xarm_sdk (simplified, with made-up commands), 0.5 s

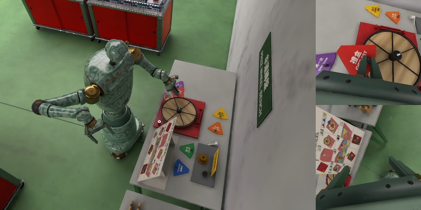R 321 -421 282, 54 2 -84, -57 -73 -38, 110. L 491 256 130, 64 13 -76, 20 -98 -1, 11. Base. Camera 912 -800 1501, -29 51 -81, 86 52 2
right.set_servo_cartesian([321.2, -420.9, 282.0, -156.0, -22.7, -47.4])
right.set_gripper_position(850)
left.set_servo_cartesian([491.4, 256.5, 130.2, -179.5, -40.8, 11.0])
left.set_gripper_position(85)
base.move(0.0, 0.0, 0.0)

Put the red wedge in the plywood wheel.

right.set_servo_cartesian([321.4, -421.0, 281.8, -155.9, -22.7, -47.4])
left.set_servo_cartesian([481.7, 109.9, 127.1, -180.0, -40.7, -17.4])
left.set_gripper_position(0)
base.move(0.1, -0.1, 0.0)
